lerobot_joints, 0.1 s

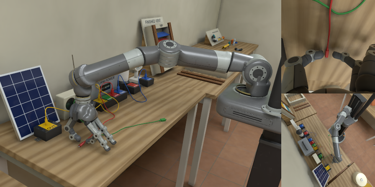R joints -20 83 66 50 142 -90 79, 582 519 16, -7 5 -100, -97 -22 5, 24, tips 0 -25 158, 30 124 158, 0 23 160, -30 125 157. Torso joints 795. Base. Camera -93 1257 646, 46 -81 -37, -85 -52 9
{"j1.pos": -20.2, "j2.pos": 83.3, "j3.pos": 66.0, "j4.pos": 49.8, "j5.pos": 142.4, "j6.pos": -89.9, "j7.pos": 78.8, "grip.pos": 16, "thumb_x.pos": 0.0, "thumb_y.pos": -24.8, "thumb_z.pos": 157.6, "index_x.pos": 30.3, "index_y.pos": 123.6, "index_z.pos": 158.0, "middle_x.pos": 0.0, "middle_y.pos": 22.6, "middle_z.pos": 160.0, "ring_x.pos": -30.3, "ring_y.pos": 124.7, "ring_z.pos": 156.6, "t1.pos": 795.2, "forward.pos": 0.0, "left.pos": 0.0, "turn_left.pos": 0.0}

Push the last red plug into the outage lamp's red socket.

{"j1.pos": -20.0, "j2.pos": 84.3, "j3.pos": 65.5, "j4.pos": 50.0, "j5.pos": 141.4, "j6.pos": -88.5, "j7.pos": 78.2, "grip.pos": 16, "thumb_x.pos": 0.0, "thumb_y.pos": -24.5, "thumb_z.pos": 157.6, "index_x.pos": 30.3, "index_y.pos": 125.2, "index_z.pos": 156.6, "middle_x.pos": 0.0, "middle_y.pos": 22.3, "middle_z.pos": 160.1, "ring_x.pos": -30.3, "ring_y.pos": 124.5, "ring_z.pos": 156.4, "t1.pos": 795.2, "forward.pos": 0.1, "left.pos": 0.0, "turn_left.pos": 0.0}
